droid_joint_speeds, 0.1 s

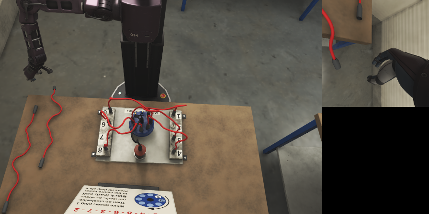R joints -9 98 -55 97 39 -38 87, 195 -576 883, -44 -7 -89, 63 -73 -25, 34, tips 12 16 105, 20 63 106, 5 62 105, -8 33 55, -18 33 50. Torso joints 780. Base. Camera 929 41 2069, -44 6 -90, -3 100 8

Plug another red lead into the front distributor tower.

[0.18, -0.60, 0.22, -0.35, 0.08, -0.52, -0.74, 0.58, 0.000, 0.000, 0.000, 0.000, 0.000, 0.000, 0.000, 0.000, 0.000, 0.000, 0.000, 0.000, 0.000, 0.000, 0.000, 0.000, 0.000, 0.000, 0.00]
